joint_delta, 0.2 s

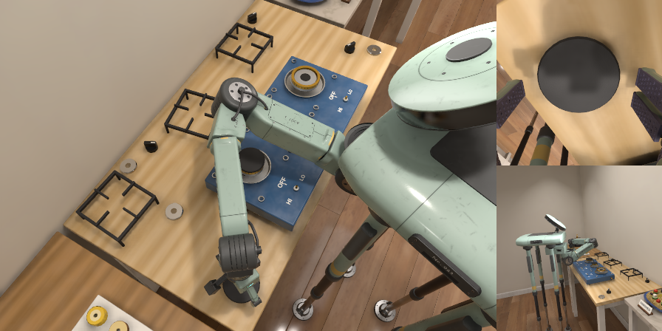R joints -25 110 -82 121 -69 87 63, 234 397 34, 0 0 -100, 99 -11 0, 112. Torso joints 603. Base. Camera 59 518 983, 38 -32 -87, -65 -76 0

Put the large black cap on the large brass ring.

R501498497504495496501500 B500500500
